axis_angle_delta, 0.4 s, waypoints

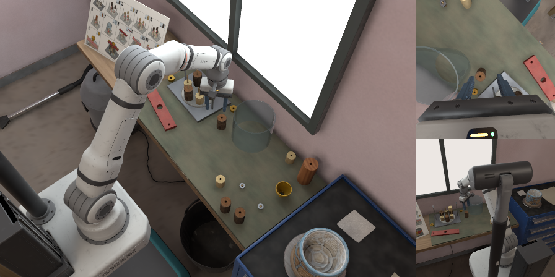R 603 77 164, -8 -7 -99, -66 75 0, 52. Base. Camera 8 -555 1285, 36 41 -84, 75 -66 0

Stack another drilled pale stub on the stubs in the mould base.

position: -10.1 -13.3 -4.1; rotation: 0.20 -0.27 -0.94 13.7
base: 0.0 0.0 0.0
